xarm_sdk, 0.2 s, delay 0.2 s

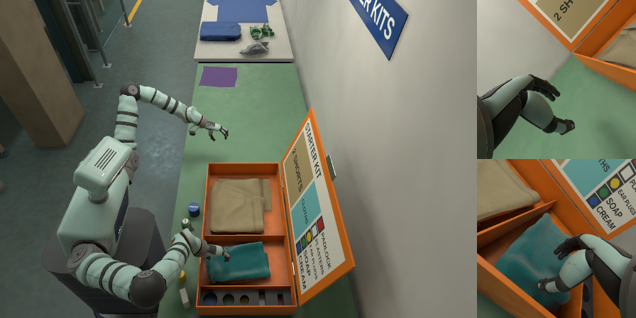R 503 -113 77, 4 0 -100, 100 1 4, 54, tips 15 6 104, 18 74 105, 3 72 105. L 488 501 152, 26 0 -96, -96 -1 -26, 50, tips 13 -8 104, 18 -71 105, 3 -71 105. Base. Camera 586 -624 1238, 0 67 -74, 100 0 0
right.set_servo_cartesian([503.3, -113.2, 77.2, 177.5, -0.1, 90.8])
right.set_gripper_position(574)
right.move_thumb(14.5, 6.0, 104.2)
right.move_index(17.6, 73.9, 104.5)
right.move_middle(3.3, 72.1, 104.6)
left.set_servo_cartesian([487.9, 500.6, 151.8, -164.7, 0.1, -89.6])
left.set_gripper_position(531)
left.move_thumb(12.9, -7.9, 104.1)
left.move_index(17.8, -70.5, 105.4)
left.move_middle(3.5, -71.2, 105.2)
base.move(0.0, 0.0, 0.0)

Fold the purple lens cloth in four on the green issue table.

right.set_servo_cartesian([501.3, -113.4, 105.0, 178.1, 0.0, 90.8])
right.set_gripper_position(535)
right.move_thumb(13.2, 7.6, 104.2)
right.move_index(17.8, 70.5, 105.7)
right.move_middle(3.2, 70.7, 104.8)
left.set_servo_cartesian([487.9, 500.8, 151.8, -164.7, 0.1, -89.6])
left.set_gripper_position(530)
left.move_thumb(12.8, -7.3, 104.1)
left.move_index(17.9, -71.1, 105.4)
left.move_middle(3.4, -71.1, 105.3)
base.move(0.0, -0.2, 0.0)
